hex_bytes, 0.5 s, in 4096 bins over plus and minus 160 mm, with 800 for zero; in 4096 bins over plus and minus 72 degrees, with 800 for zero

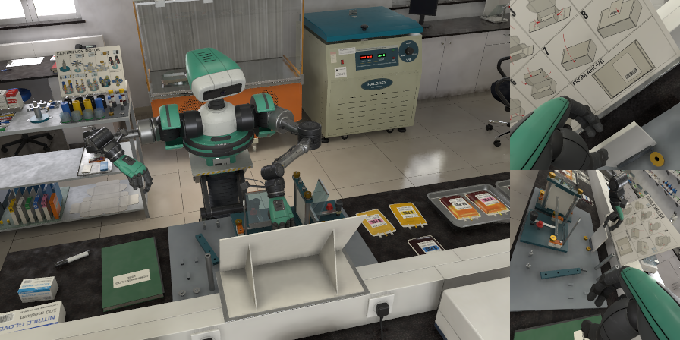R -448 873 1323, 0 100 0, 95 0 -32, 27, tips 15 26 124, 24 67 125, 7 67 125, -10 40 66, -21 39 59. L 33 992 1174, 0 100 0, -21 0 98, 24, tips 15 -27 124, 24 -66 126, 7 -66 125, -10 -40 66, -21 -40 59. Base. Camera 1187, -2 52 85, 100 4 0

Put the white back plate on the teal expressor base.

800800800800800800B9D80080080080080080080080080080080080080080080080F7F79288067FF800BFC800800800800800800800800800800800800800800800800800800
